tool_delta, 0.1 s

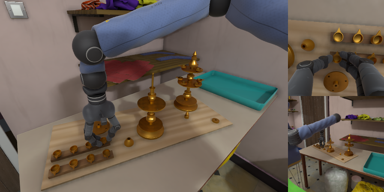R -156 434 419, 0 100 0, -92 0 -39, 18, tips 0 -21 176, 15 20 178, -15 20 178. Camera 478, 1 49 87, 100 -2 0

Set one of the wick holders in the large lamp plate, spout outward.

R500500487500500500485t500506498i500495499m500496498
